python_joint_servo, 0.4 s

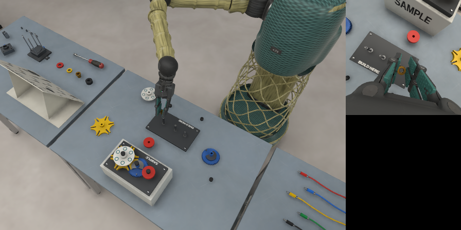R joints 95 54 85 104 79 65 32, 836 -235 128, 42 17 -89, 36 -93 0, 21. Torso joints 572. Camera 1325 259 1173, -41 -35 -84, -65 76 0
arm.servo_j([1.659, 0.940, 1.484, 1.821, 1.380, 1.138, 0.562])
arm.gripper.move(0.021)
torso.move(0.572)

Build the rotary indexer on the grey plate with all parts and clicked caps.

arm.servo_j([1.644, 0.919, 1.483, 1.816, 1.345, 1.141, 0.623])
arm.gripper.move(0.000)
